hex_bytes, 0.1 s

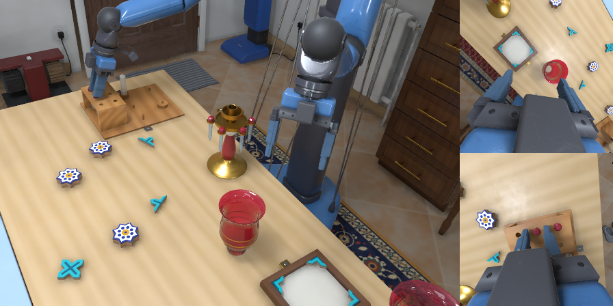R -360 731 1132, -27 95 -16, -51 0 86, 30. L 167 528 630, -10 94 -33, -96 0 28, 94. Base. Camera 843, 5 64 76, 100 -7 0

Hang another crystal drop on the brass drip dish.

7F67FE81C800800800ADE800800800800800800000800800800
